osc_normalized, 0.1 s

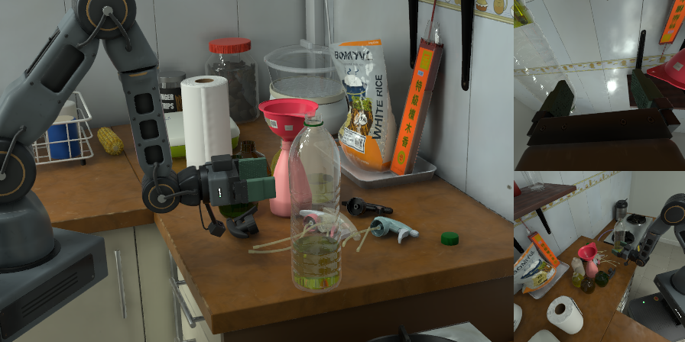R 357 -342 161, 58 -81 3, 81 58 1, 94. Camera -881 -996 674, 83 45 -34, 46 -89 -4

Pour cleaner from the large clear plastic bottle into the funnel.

[-0.114, -0.032, -0.010, 0.012, 0.002, -0.162, -1.00]
